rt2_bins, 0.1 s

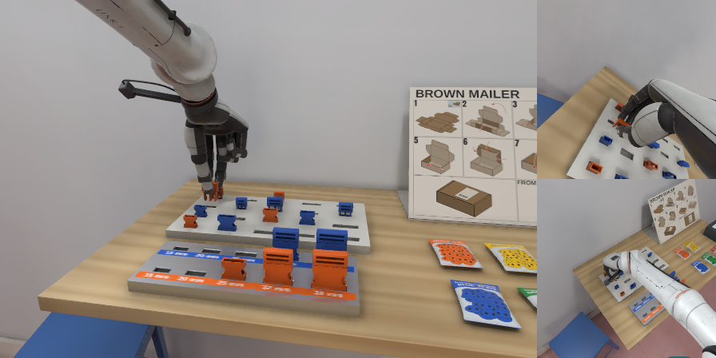R 744 -143 80, 4 -1 -100, 99 -13 4, 7, tips 22 52 176, 33 80 178, 9 79 178, -14 57 86, -30 58 77. Base. Camera 3 -318 318, 95 7 -30, 7 -100 -1

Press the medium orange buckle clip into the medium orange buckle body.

0 111 122 132 128 127 130 255 128 128 128 128 128 128 128 128 128 128 128 128 128 128 128 128 128 128
